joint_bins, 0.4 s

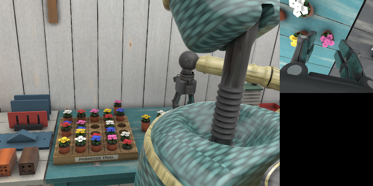R joints 122 81 68 120 99 95 -116, 571 -457 963, 0 1 -100, -43 -90 -1, 56. Torso joints 544. Base. Camera -198 382 1475, 74 -56 -37, -59 -81 5

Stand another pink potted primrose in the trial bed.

128 129 127 128 127 128 126 128 128 128 128 128
